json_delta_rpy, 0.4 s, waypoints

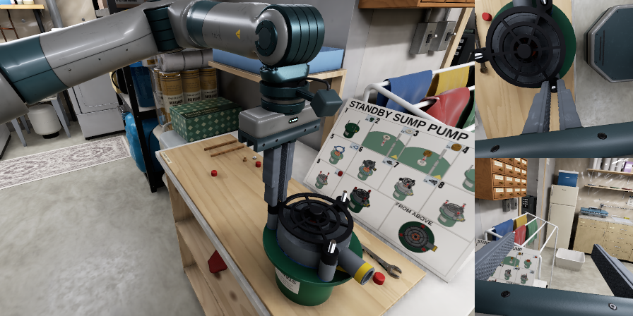R 520 -382 536, 98 19 -7, 18 -98 -3, 128. L 538 -22 206, 0 0 -100, -100 -7 0, 12. Base. Camera 298 -293 491, 44 74 -50, 86 -51 -1

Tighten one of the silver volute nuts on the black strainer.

{"right": {"position": {"x": -0.1, "y": 0.2, "z": 0.0}}, "left": {"position": {"x": 0.5, "y": 1.1, "z": 0.1}, "rotation": {"roll": 0.4, "pitch": 0.2, "yaw": -60.0}, "grip": 0.00}}
